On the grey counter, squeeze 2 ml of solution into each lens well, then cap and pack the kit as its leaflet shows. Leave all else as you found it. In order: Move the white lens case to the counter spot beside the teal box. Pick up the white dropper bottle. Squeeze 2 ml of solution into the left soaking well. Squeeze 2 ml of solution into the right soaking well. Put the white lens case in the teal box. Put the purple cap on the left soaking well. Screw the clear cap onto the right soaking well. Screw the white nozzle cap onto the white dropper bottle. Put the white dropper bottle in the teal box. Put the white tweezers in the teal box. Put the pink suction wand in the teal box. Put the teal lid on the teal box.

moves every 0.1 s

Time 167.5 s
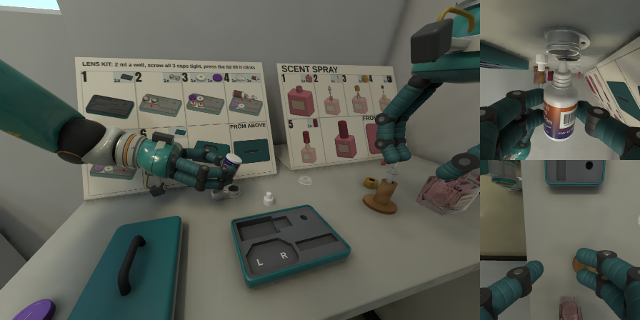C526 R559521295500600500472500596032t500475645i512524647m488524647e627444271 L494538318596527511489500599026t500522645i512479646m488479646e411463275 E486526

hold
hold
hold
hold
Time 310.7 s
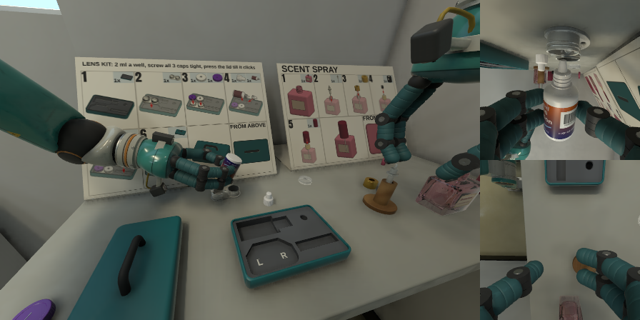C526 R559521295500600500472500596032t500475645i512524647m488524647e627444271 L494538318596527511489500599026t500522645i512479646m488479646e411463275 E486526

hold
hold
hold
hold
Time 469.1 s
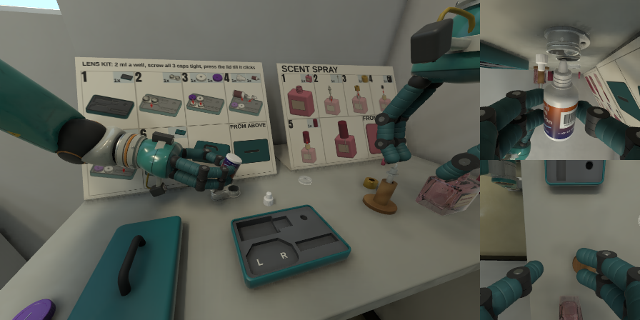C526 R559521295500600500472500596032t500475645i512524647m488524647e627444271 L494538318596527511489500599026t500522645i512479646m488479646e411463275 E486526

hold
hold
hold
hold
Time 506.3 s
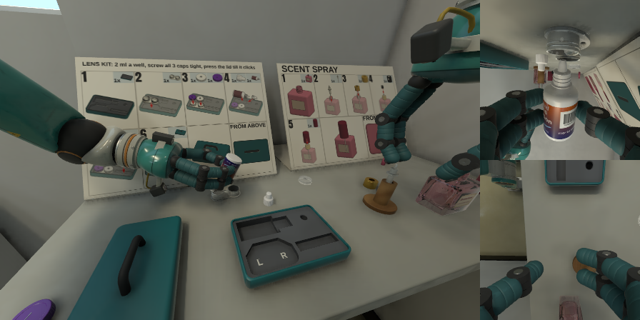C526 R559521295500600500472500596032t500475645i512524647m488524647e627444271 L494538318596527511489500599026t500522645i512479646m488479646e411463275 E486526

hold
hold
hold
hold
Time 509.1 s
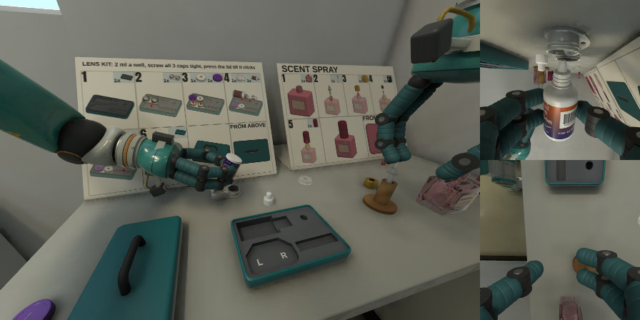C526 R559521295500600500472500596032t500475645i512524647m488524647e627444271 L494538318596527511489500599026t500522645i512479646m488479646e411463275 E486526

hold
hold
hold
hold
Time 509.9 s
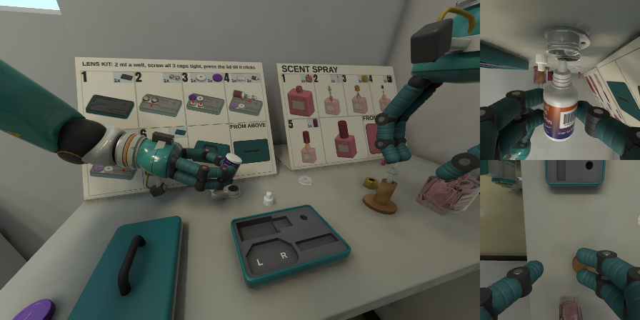C526 R559521295500600500472500596032t500475645i512524647m488524647e627444271 L494538318596527511489500599026t500522645i512479646m488479646e411463275 E486526

hold
hold
hold
hold
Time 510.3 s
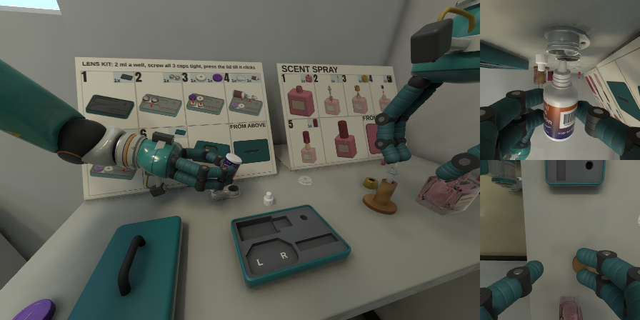C526 R559521295500600500472500596032t500475645i512524647m488524647e627444271 L494538318596527511489500599026t500522645i512479646m488479646e411463275 E486526

hold
hold
hold
hold
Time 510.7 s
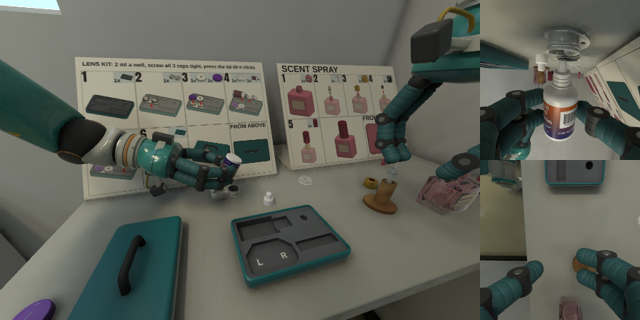C526 R559521295500600500472500596032t500475645i512524647m488524647e627444271 L494538318596527511489500599026t500522645i512479646m488479646e411463275 E486526

hold
hold
hold
hold
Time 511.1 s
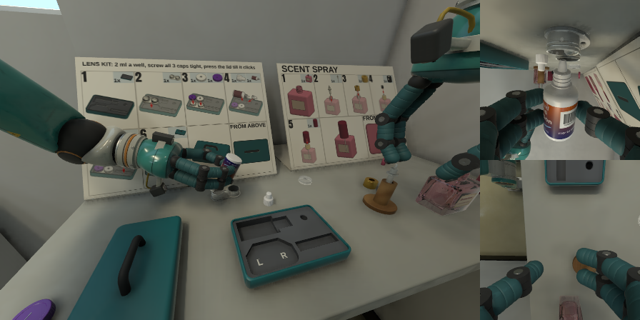C526 R559521295500600500472500596032t500475645i512524647m488524647e627444271 L494538318596527511489500599026t500522645i512479646m488479646e411463275 E486526

hold
hold
hold
hold
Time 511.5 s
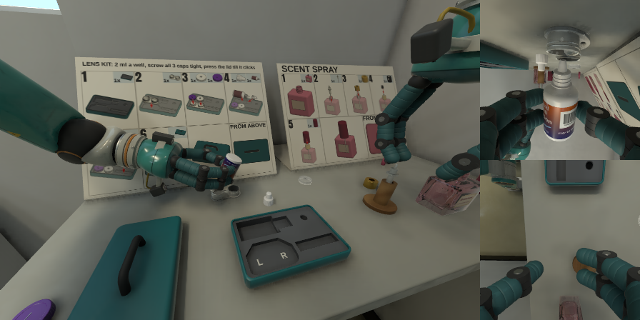C526 R559521295500600500472500596032t500475645i512524647m488524647e627444271 L494538318596527511489500599026t500522645i512479646m488479646e411463275 E486526

hold
hold
hold
hold
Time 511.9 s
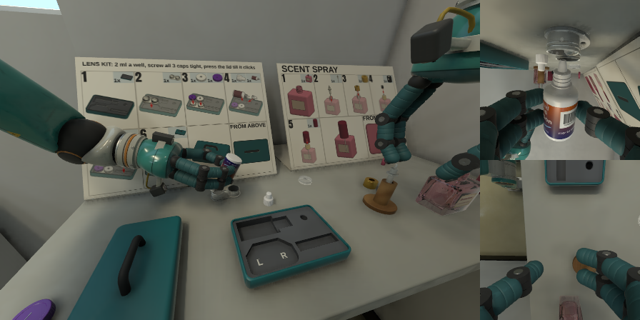C526 R559521295500600500472500596032t500475645i512524647m488524647e627444271 L494538318596527511489500599026t500522645i512479646m488479646e411463275 E486526

hold
hold
hold
hold
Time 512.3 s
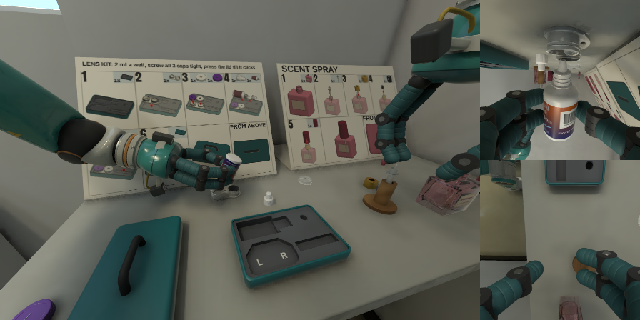C526 R559521295500600500472500596032t500475645i512524647m488524647e627444271 L494538318596527511489500599026t500522645i512479646m488479646e411463275 E486526

hold
hold
hold
hold
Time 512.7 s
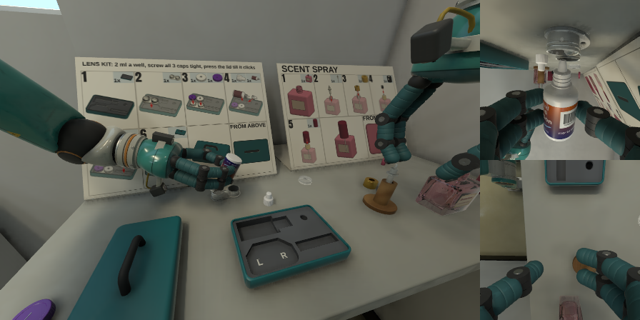C526 R559521295500600500472500596032t500475645i512524647m488524647e627444271 L494538318596527511489500599026t500522645i512479646m488479646e411463275 E486526

hold
hold
hold
hold
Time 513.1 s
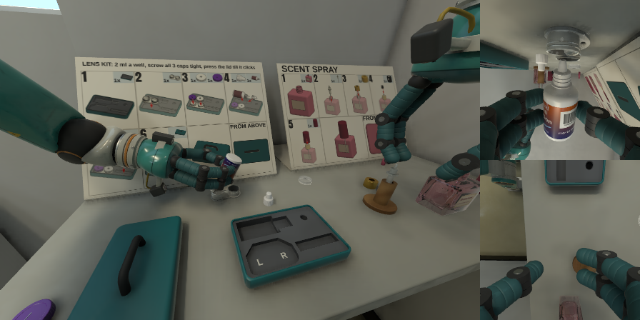C526 R559521295500600500472500596032t500475645i512524647m488524647e627444271 L494538318596527511489500599026t500522645i512479646m488479646e411463275 E486526

hold
hold
hold
hold
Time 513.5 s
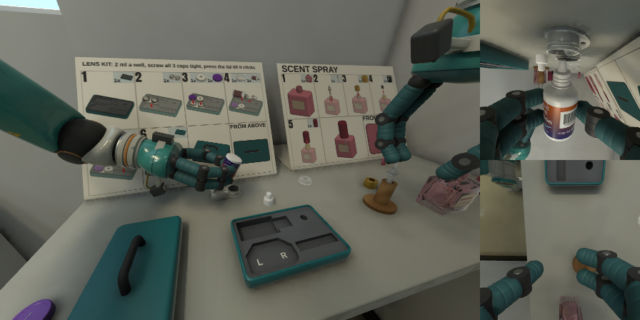C526 R559521295500600500472500596032t500475645i512524647m488524647e627444271 L494538318596527511489500599026t500522645i512479646m488479646e411463275 E486526

hold
hold
hold
hold
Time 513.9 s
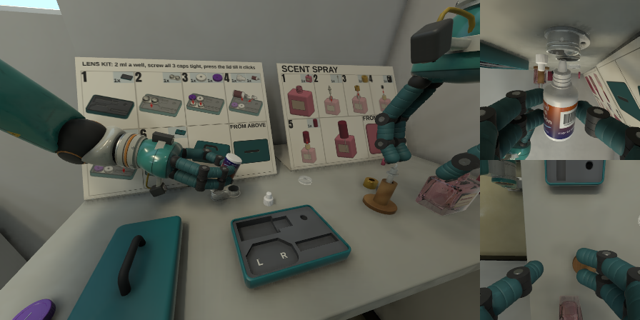C526 R559521295500600500472500596032t500475645i512524647m488524647e627444271 L494538318596527511489500599026t500522645i512479646m488479646e411463275 E486526

hold
hold
hold
hold
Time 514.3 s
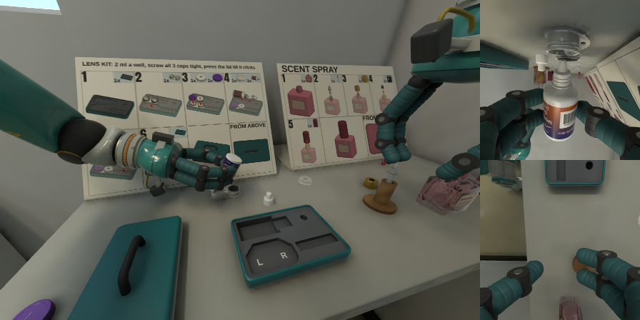C526 R559521295500600500472500596032t500475645i512524647m488524647e627444271 L494538318596527511489500599026t500522645i512479646m488479646e411463275 E486526

hold
hold
hold
hold
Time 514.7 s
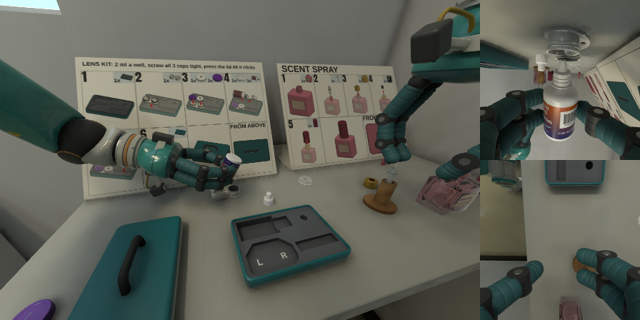C526 R559521295500600500472500596032t500475645i512524647m488524647e627444271 L494538318596527511489500599026t500522645i512479646m488479646e411463275 E486526

hold
hold
hold
hold
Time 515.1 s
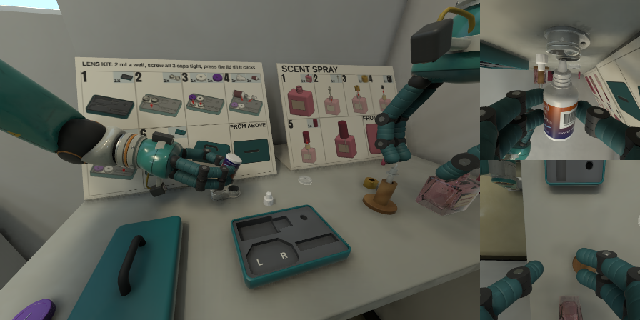C526 R559521295500600500472500596032t500475645i512524647m488524647e627444271 L494538318596527511489500599026t500522645i512479646m488479646e411463275 E486526

hold
hold
Li500511496m500509497
hold
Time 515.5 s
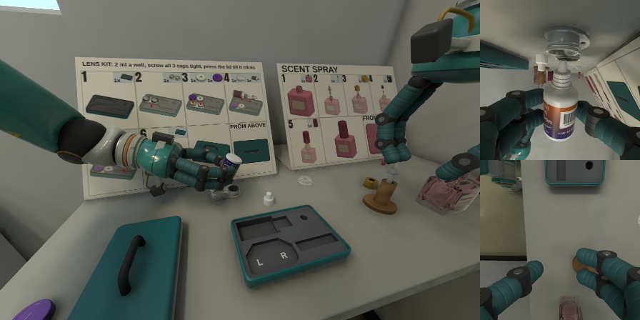C526 R559521295500600500472500596032t500475645i512524647m488524647e627444271 L494538318596527511489500599026t500522645i512479646m488479646e411463275 E486526

hold
hold
hold
hold
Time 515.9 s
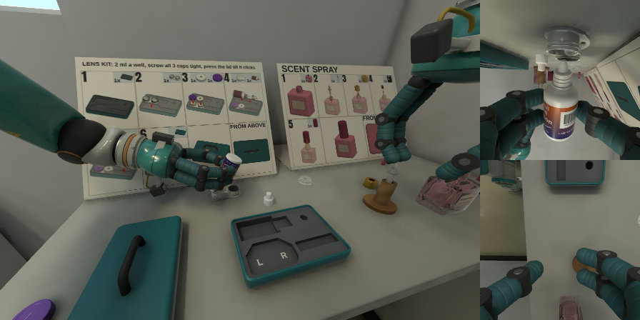C526 R559521295500600500472500596032t500475645i512524647m488524647e627444271 L494538318596527511489500599026t500522645i512479646m488479646e411463275 E486526

hold
hold
hold
hold
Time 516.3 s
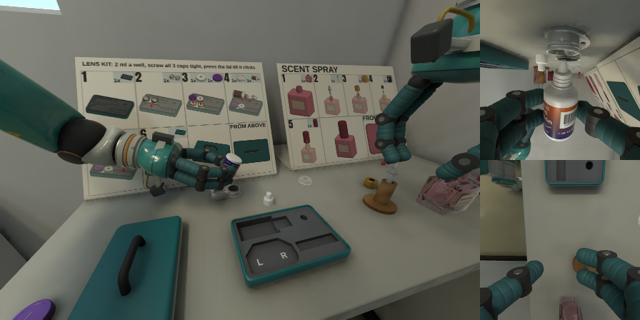C526 R559521295500600500472500596032t500475645i512524647m488524647e627444271 L494538318596527511489500599026t500522645i512479646m488479646e411463275 E486526

hold
hold
hold
hold
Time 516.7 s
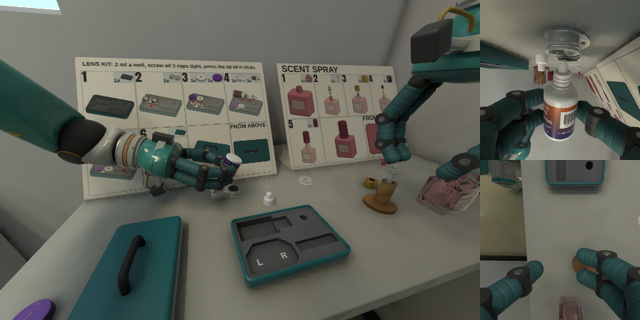C526 R559521295500600500472500596032t500475645i512524647m488524647e627444271 L494538318596527511489500599026t500522645i512479646m488479646e411463275 E486526

hold
hold
hold
hold
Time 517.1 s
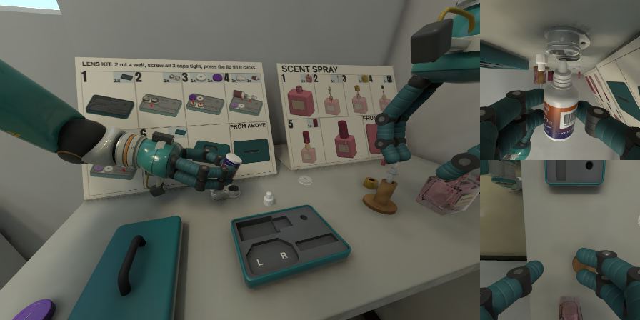C526 R559521295500600500472500596032t500475645i512524647m488524647e627444271 L494538318596527511489500599026t500522645i512479646m488479646e411463275 E486526

hold
hold
hold
hold
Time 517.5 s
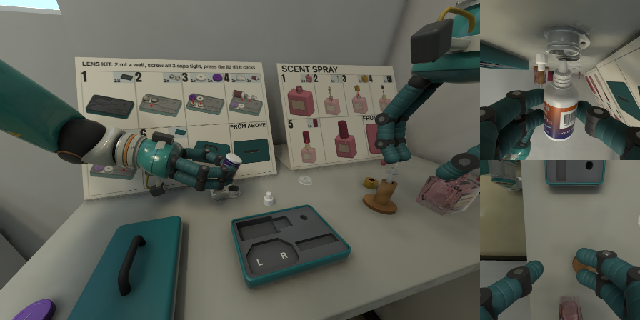C526 R559521295500600500472500596032t500475645i512524647m488524647e627444271 L494538318596527511489500599026t500522645i512479646m488479646e411463275 E486526

hold
hold
hold
hold
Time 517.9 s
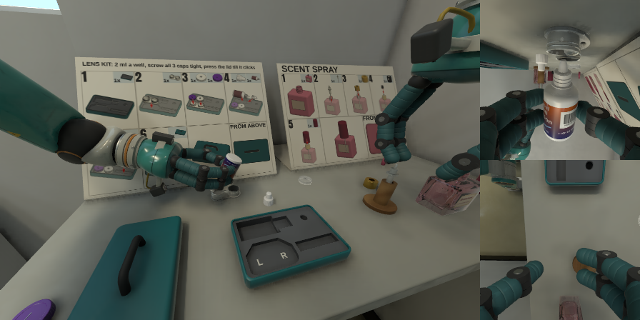C526 R559521295500600500472500596032t500475645i512524647m488524647e627444271 L494538318596527511489500599026t500522645i512479646m488479646e411463275 E486526

hold
hold
hold
hold
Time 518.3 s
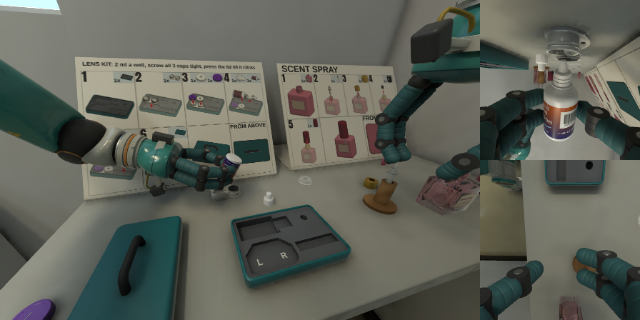C526 R559521295500600500472500596032t500475645i512524647m488524647e627444271 L494538318596527511489500599026t500522645i512479646m488479646e411463275 E486526

hold
hold
hold
hold
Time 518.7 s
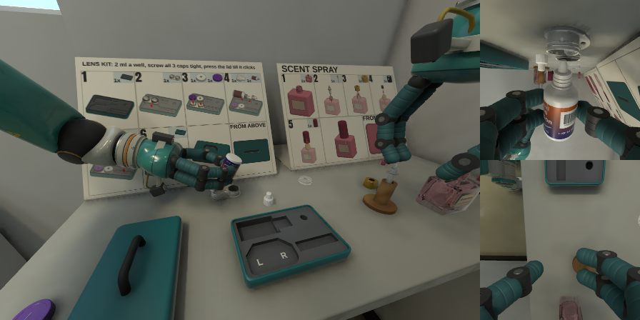C526 R559521295500600500472500596032t500475645i512524647m488524647e627444271 L494538318596527511489500599026t500522645i512479646m488479646e411463275 E486526

hold
hold
hold
hold
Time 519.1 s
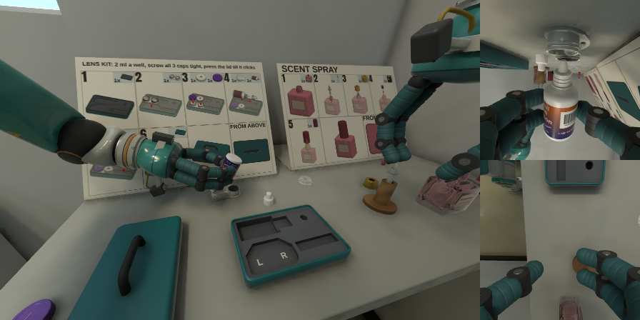C526 R559521295500600500472500596032t500475645i512524647m488524647e627444271 L494538318596527511489500599026t500522645i512479646m488479646e411463275 E486526

hold
hold
hold
hold
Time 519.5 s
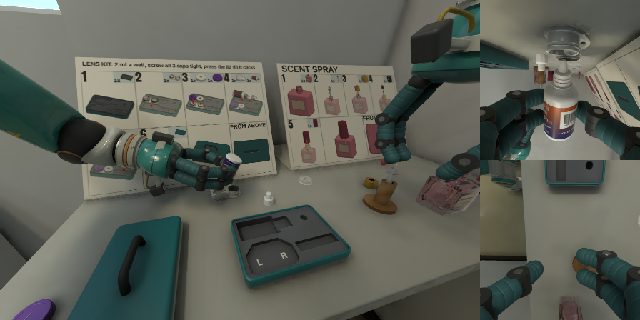C526 R559521295500600500472500596032t500475645i512524647m488524647e627444271 L494538318596527511489500599026t500522645i512479646m488479646e411463275 E486526

hold
hold
hold
hold
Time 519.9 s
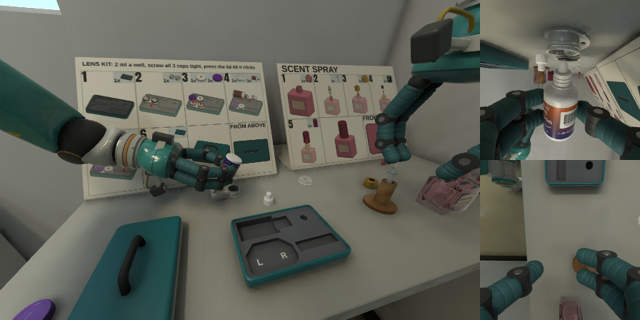C526 R559521295500600500472500596032t500475645i512524647m488524647e627444271 L494538318596527511489500599026t500522645i512479646m488479646e411463275 E486526

hold
hold
hold
hold
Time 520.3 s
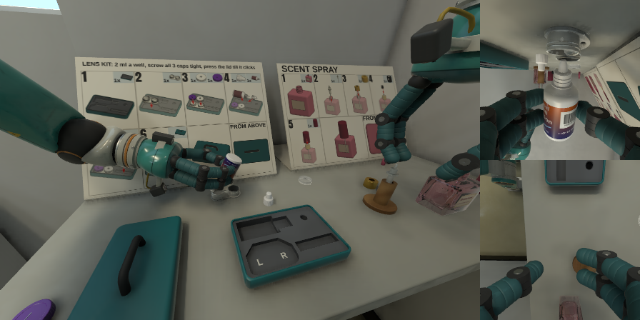C526 R559521295500600500472500596032t500475645i512524647m488524647e627444271 L494538318596527511489500599026t500522645i512479646m488479646e411463275 E486526

hold
hold
hold
hold
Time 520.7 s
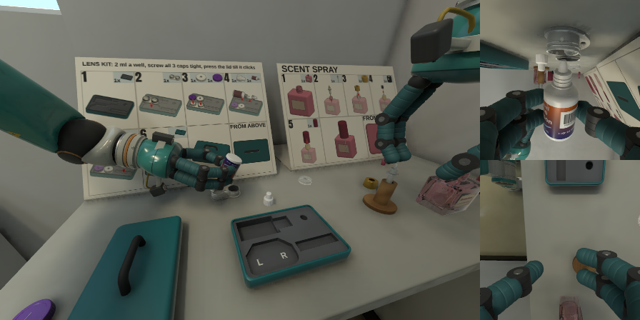C526 R559521295500600500472500596032t500475645i512524647m488524647e627444271 L494538318596527511489500599026t500522645i512479646m488479646e411463275 E486526

hold
hold
hold
hold
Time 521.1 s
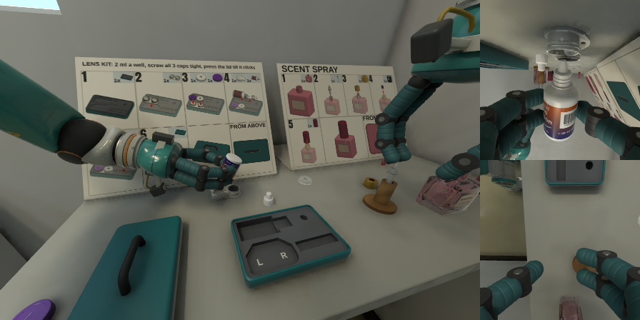C526 R559521295500600500472500596032t500475645i512524647m488524647e627444271 L494538318596527511489500599026t500522645i512479646m488479646e411463275 E486526

hold
hold
hold
hold
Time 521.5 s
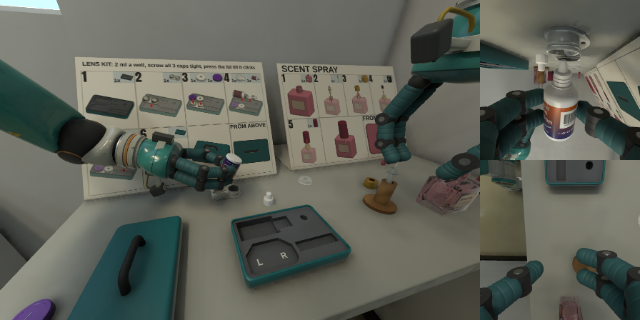C526 R559521295500600500472500596032t500475645i512524647m488524647e627444271 L494538318596527511489500599026t500522645i512479646m488479646e411463275 E486526

hold
hold
hold
hold
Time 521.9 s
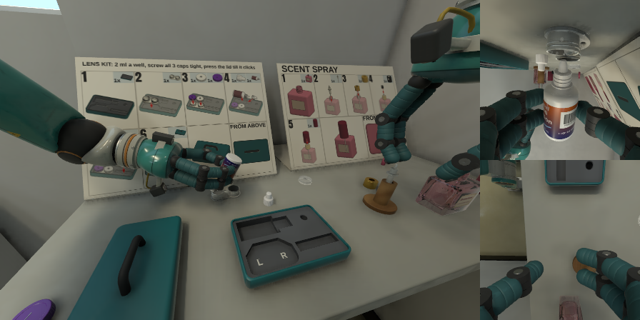C526 R559521295500600500472500596032t500475645i512524647m488524647e627444271 L494538318596527511489500599026t500522645i512479646m488479646e411463275 E486526

hold
hold
hold
hold
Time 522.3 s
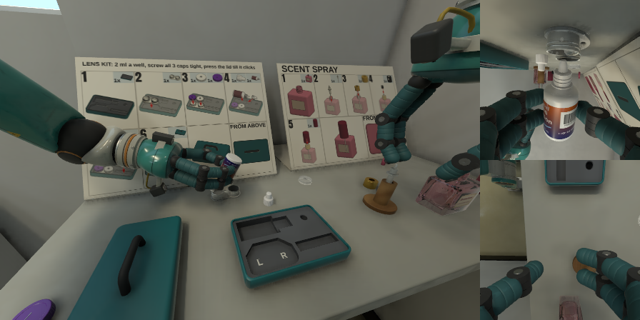C526 R559521295500600500472500596032t500475645i512524647m488524647e627444271 L494538318596527511489500599026t500522645i512479646m488479646e411463275 E486526

hold
hold
hold
hold
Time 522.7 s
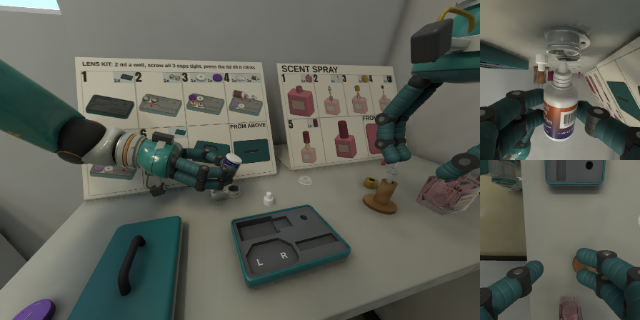C526 R559521295500600500472500596032t500475645i512524647m488524647e627444271 L494538318596527511489500599026t500522645i512479646m488479646e411463275 E486526

hold
hold
hold
hold
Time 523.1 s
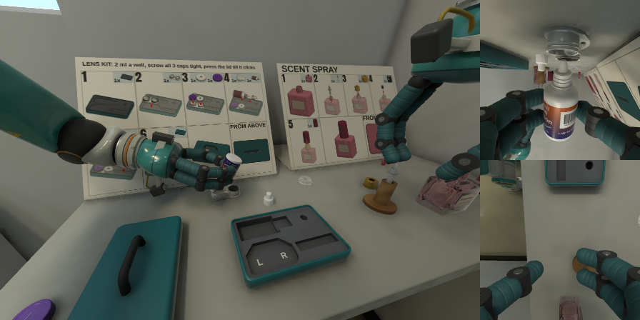C526 R559521295500600500472500596032t500475645i512524647m488524647e627444271 L494538318596527511489500599026t500522645i512479646m488479646e411463275 E486526

hold
hold
hold
hold
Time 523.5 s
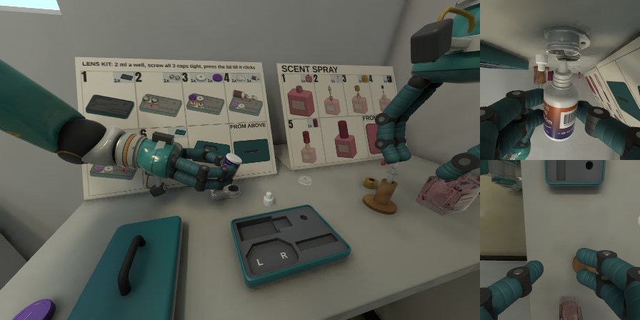C526 R559521295500600500472500596032t500475645i512524647m488524647e627444271 L494538318596527511489500599026t500522645i512479646m488479646e411463275 E486526

hold
hold
hold
hold
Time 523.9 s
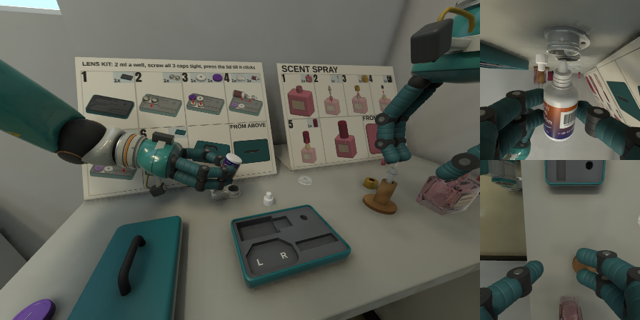C526 R559521295500600500472500596032t500475645i512524647m488524647e627444271 L494538318596527511489500599026t500522645i512479646m488479646e411463275 E486526

hold
hold
hold
hold
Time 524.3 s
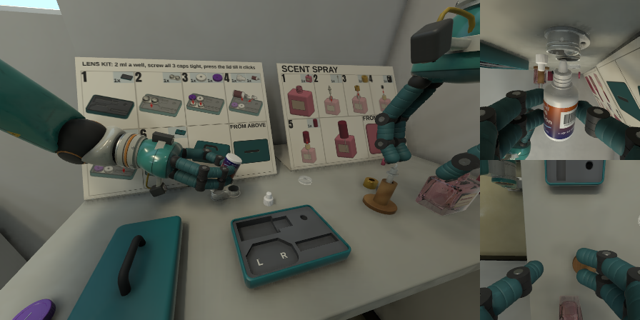C526 R559521295500600500472500596032t500475645i512524647m488524647e627444271 L494538318596527511489500599026t500522645i512479646m488479646e411463275 E486526

hold
hold
hold
hold
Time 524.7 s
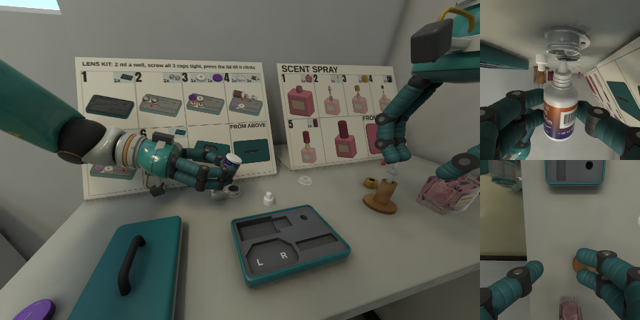C526 R559521295500600500472500596032t500475645i512524647m488524647e627444271 L494538318596527511489500599026t500522645i512479646m488479646e411463275 E486526

hold
hold
hold
Li500510497
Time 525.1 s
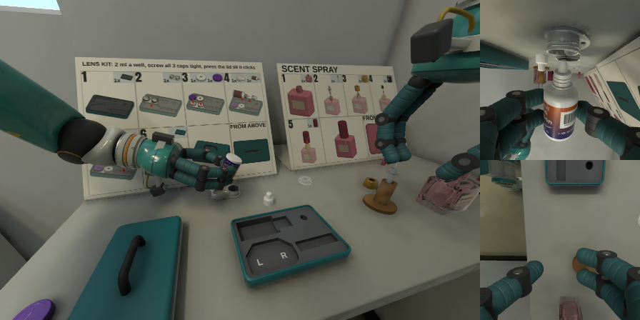C526 R559521295500600500472500596032t500475645i512524647m488524647e627444271 L494538318596527511489500599026t500522645i512479646m488479646e411463275 E486526

hold
hold
hold
hold
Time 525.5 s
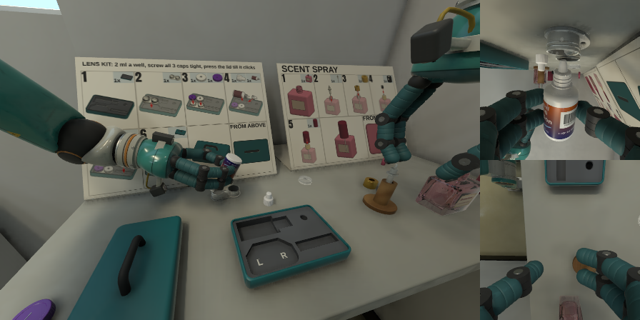C526 R559521295500600500472500596032t500475645i512524647m488524647e627444271 L494538318596527511489500599026t500522645i512479646m488479646e411463275 E486526

hold
hold
hold
hold
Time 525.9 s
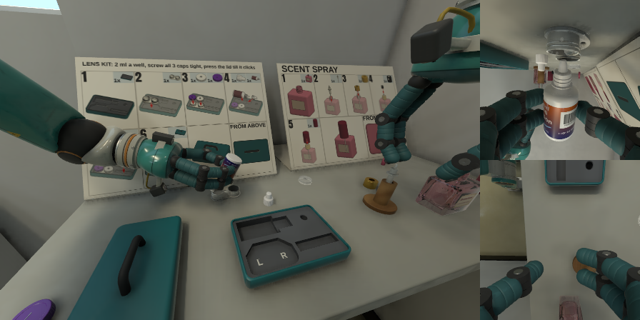C526 R559521295500600500472500596032t500475645i512524647m488524647e627444271 L494538318596527511489500599026t500522645i512479646m488479646e411463275 E486526

hold
hold
hold
hold
